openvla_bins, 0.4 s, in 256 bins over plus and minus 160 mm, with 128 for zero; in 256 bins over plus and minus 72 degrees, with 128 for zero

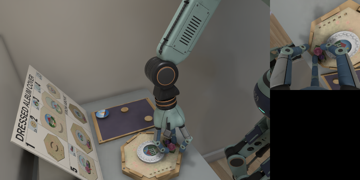R 122 175 655, 21 89 41, -76 -11 65, 36, tips 0 -27 146, 23 12 146, -23 13 146. Base. Camera 539, -9 -85 -51

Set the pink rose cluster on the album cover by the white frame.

127 119 124 128 127 128 56 128 131 128 125 127 128 131 126 128 128 128 128
